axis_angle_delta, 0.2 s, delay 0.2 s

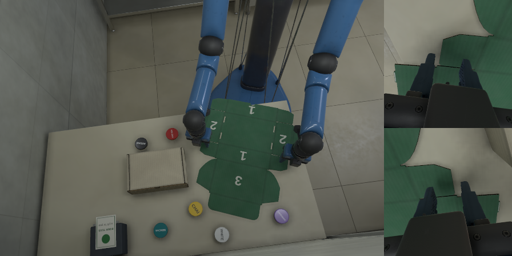R 586 -185 40, -1 9 -100, 0 -100 -9, 40. L 585 174 41, -1 -9 -100, 0 -100 9, 40. Base. Camera 975 -56 1159, -37 -15 -92, -24 97 -7

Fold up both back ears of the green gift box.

right position: 0.0 0.1 -0.1; rotation: 0.30 -0.95 -0.07 0.3
left position: 0.2 0.1 -0.3; rotation: -0.57 -0.82 0.05 0.7
base: 0.0 0.0 0.0
